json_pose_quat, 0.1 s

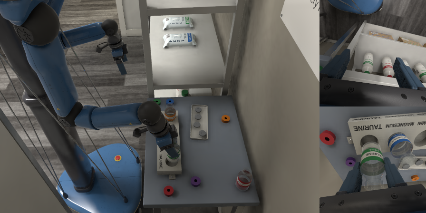R 429 -308 114, 32 3 -95, -7 100 0, 47. L 221 229 93, 15 0 -99, 0 100 0, 94. Base. Camera 390 -888 962, 0 68 -73, 100 -5 -4
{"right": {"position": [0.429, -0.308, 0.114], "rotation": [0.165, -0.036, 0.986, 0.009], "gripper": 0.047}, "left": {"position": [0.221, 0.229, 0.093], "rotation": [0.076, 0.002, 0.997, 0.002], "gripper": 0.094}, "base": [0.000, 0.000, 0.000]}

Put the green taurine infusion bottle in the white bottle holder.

{"right": {"position": [0.423, -0.310, 0.108], "rotation": [0.165, -0.038, 0.986, 0.008], "gripper": 0.038}, "left": {"position": [0.222, 0.229, 0.093]}}
